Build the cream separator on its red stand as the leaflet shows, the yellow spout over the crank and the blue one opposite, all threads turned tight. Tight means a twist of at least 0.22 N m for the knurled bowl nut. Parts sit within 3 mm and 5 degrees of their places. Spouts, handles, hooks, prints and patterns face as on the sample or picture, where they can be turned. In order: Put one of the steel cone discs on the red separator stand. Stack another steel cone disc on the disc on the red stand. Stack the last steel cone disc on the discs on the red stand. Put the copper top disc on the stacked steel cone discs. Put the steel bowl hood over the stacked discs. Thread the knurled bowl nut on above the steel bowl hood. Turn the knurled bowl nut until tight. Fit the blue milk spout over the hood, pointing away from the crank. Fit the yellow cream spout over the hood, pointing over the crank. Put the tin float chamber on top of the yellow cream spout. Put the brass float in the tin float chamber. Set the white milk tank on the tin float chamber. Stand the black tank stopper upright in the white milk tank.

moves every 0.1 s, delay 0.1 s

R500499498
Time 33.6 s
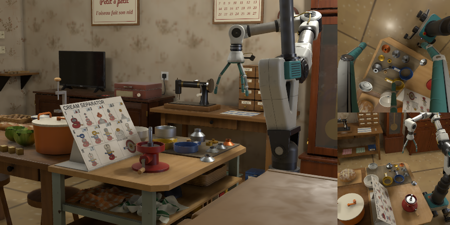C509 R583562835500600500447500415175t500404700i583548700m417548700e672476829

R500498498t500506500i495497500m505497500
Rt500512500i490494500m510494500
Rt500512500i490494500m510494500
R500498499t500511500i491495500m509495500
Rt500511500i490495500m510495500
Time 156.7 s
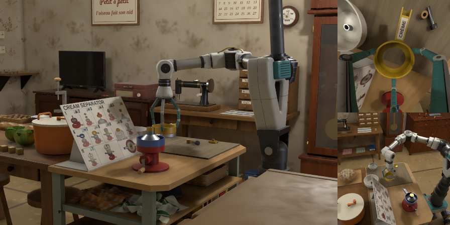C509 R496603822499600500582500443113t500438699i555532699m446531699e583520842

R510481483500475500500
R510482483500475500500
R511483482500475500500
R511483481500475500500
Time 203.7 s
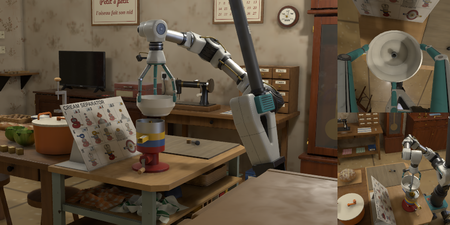C509 R488560746501600500581499558156t500416700i576544699m431542701e548508807

R491506476t502524504
R496506489t502523504
R499505496500500501500t502523504i468477505
Rt502523504
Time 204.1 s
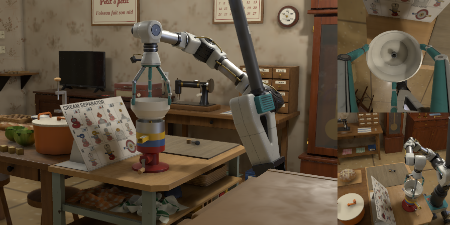C509 R483562736501600500581499558156t500416700i576544699m431542701e543509799

Rt502524504m524485503
R501499498t502524503
Rt502524503
Rt502524504m524486503
Rt502523504
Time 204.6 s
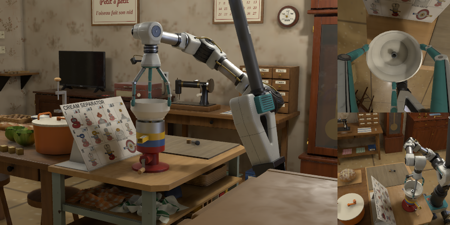C509 R483563736500600500581500558156t500416700i576545699m431542701e543509800

Rt502523504
Rt502524503
R499499499t502524503
Rt502524504m523486503
Rt502523504
Rt502523504
Rt502524503
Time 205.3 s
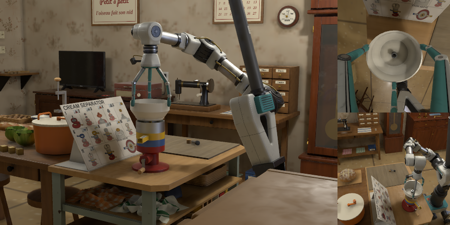C509 R483563736500600500581500559156t500416699i576545699m431542701e543509800

Rt502524503
Rt502524504
R501500498t503523504
R502503496t503523504
R503506496t503524503m522486503
R503507496t503524503
R502506498t503524504
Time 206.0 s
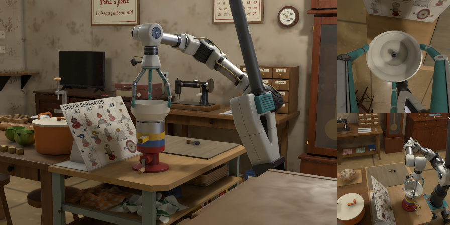C509 R483565736500600500581500559156t500416699i576545699m430542701e543509800

R501503498t503524504
Rt503524504i468477505m522487503
Rt503524504
Rt503524503
Rt503524503
Rt502518503i476483505m516490503
Rt501506501i492494502m505497501
Rt500499500i501500500m499500500
